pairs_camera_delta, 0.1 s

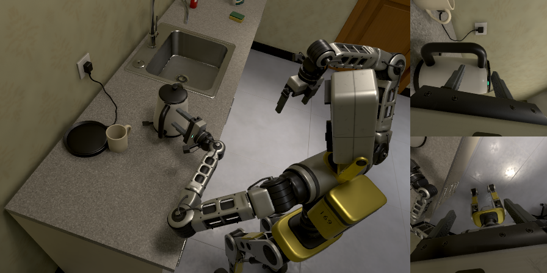R 298 -109 975, -15 61 77, 87 -29 40, 110. L -110 -73 1123, -73 -60 33, 33 -73 -60, 60. Camera 1010, 15 -61 -77

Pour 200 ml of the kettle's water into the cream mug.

R: position x=+0 y=+0 z=+0 | L: position x=-14 y=+22 z=+21 rotation rx=+5.5 ry=+3.3 rz=-10.9
